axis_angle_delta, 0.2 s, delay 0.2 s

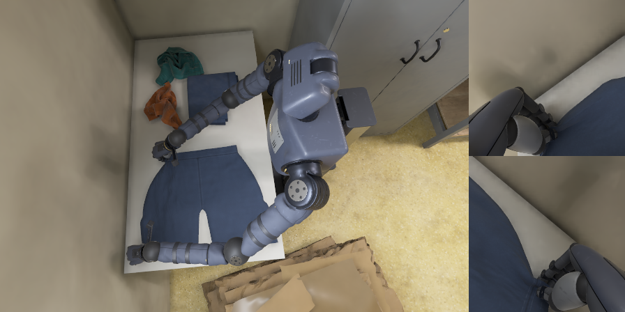R 602 -87 817, 0 0 -100, 100 0 0, 1, tips 14 35 125, 22 52 126, 2 51 127, -13 47 122, -28 49 110. L 707 322 816, 0 0 -100, -100 0 0, 0, tips 17 -38 124, 21 -51 126, 4 -48 125, -12 -47 122, -28 -49 110. Base. Camera 284 362 2025, -2 -33 -94, -99 11 -2

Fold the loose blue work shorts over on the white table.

right position: -0.4 -0.1 1.3; rotation: -0.47 0.86 -0.19 0.3; gripper: 0.0; thumb: 0.7 4.5 -2.6; index: -0.4 -2.8 -1.5; middle: 0.4 -1.6 -0.9; ring: 0.0 0.0 0.0; little: 0.0 0.0 0.0
left position: -0.8 0.1 2.9; rotation: 0.60 0.73 0.32 0.2; thumb: 0.5 -4.2 -2.5; index: -0.3 2.6 -1.3; middle: 0.2 1.2 -0.8; little: 0.0 -0.1 0.0
